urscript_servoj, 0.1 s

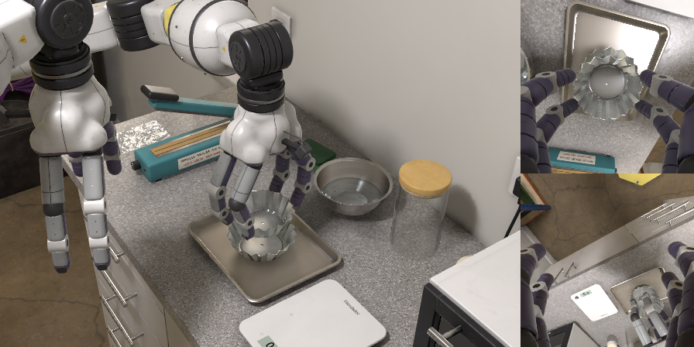R joints 129 16 -101 79 126 -98 -51, 665 -71 271, 0 0 -100, -38 92 0, 202, tips 29 -117 235, 29 116 235, -29 116 235, -29 -116 235. L joints 104 18 -87 58 -83 102 -76, 871 200 110, 0 0 -100, -47 -88 0, 107, tips 30 67 234, 29 -66 234, -29 -66 234, -29 66 234. Torso joints 512. Camera 1192 -824 987, -24 76 -60, 95 30 -1
servoj([2.2435, 0.2855, -1.7638, 1.3796, 2.1962, -1.7033, -0.8872]) # right
rq_move(0) # right
set_thumb([0.029, -0.117, 0.235]) # right
set_index([0.029, 0.116, 0.235]) # right
set_middle([-0.029, 0.116, 0.235]) # right
set_ring([-0.029, -0.116, 0.235]) # right
servoj([1.8134, 0.3133, -1.5211, 1.0195, -1.4399, 1.7885, -1.3309]) # left
rq_move(119) # left
set_thumb([0.030, 0.067, 0.234]) # left
set_index([0.029, -0.066, 0.234]) # left
set_middle([-0.029, -0.066, 0.234]) # left
set_ring([-0.029, 0.066, 0.234]) # left
set_torso([0.512])

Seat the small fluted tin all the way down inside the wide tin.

servoj([2.2446, 0.2845, -1.7634, 1.3779, 2.1970, -1.7053, -0.8875]) # right
servoj([1.7990, 0.3254, -1.5422, 1.0463, -1.4362, 1.7579, -1.3118]) # left
rq_move(138) # left
set_thumb([0.030, 0.061, 0.233]) # left
set_index([0.029, -0.057, 0.234]) # left
set_middle([-0.029, -0.057, 0.234]) # left
set_ring([-0.029, 0.057, 0.234]) # left
set_torso([0.511])
